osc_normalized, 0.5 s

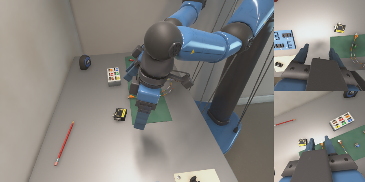R 633 170 125, 59 -26 -77, -41 -91 0, 36. L 654 389 132, 19 -9 -98, -43 -90 0, 72. Camera 751 702 491, -20 -74 -64, -96 29 -3

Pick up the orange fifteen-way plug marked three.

[-0.004, 0.002, -0.262, 0.000, 0.000, 0.000, 0.22, -0.004, 0.000, -0.262, 0.000, 0.000, 0.000, -0.53]
